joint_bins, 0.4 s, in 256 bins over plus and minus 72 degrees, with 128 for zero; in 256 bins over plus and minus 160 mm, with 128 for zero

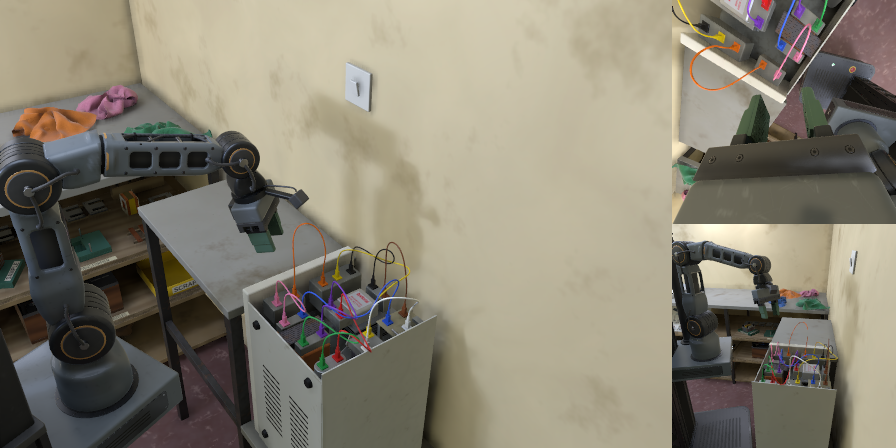R joints 31 -10 111 -6 64 39, 365 -203 249, 16 -20 -97, -92 -37 -8, 42. Torso joints 443. Camera -425 -899 968, 69 47 -55, 57 -82 1

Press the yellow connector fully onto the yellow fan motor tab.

153 119 136 151 119 48 255 128
